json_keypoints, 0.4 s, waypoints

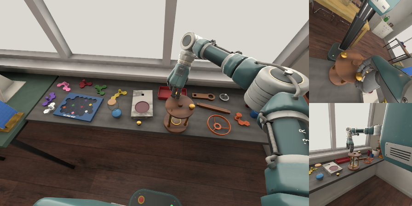R 552 -25 196, 2 0 -100, -94 34 -2, 20, tips 14 26 125, 24 62 125, 5 60 125, -10 43 56, -22 41 51. Base. Camera 128 11 671, 59 11 -80, 18 -98 0
{"arm": {"points": [549.2, -25.1, 316.1, 570.8, -31.6, 196.5, 532.8, -17.8, 195.7], "thumb": [13.5, 25.5, 124.8], "index": [24.0, 62.5, 125.3], "middle": [5.4, 59.6, 124.6], "ring": [-10.1, 43.1, 55.9], "little": [-21.8, 41.4, 51.1]}, "base": [0.0, 0.0, 0.000]}

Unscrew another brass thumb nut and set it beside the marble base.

{"arm": {"points": [550.3, -26.7, 315.9, 569.4, -44.5, 195.9, 532.8, -7.5, 195.9], "thumb": [14.4, 21.1, 124.5], "index": [24.0, 67.9, 125.3], "middle": [5.5, 70.4, 124.5], "ring": [-10.1, 43.1, 58.9], "little": [-20.8, 39.4, 54.1]}}
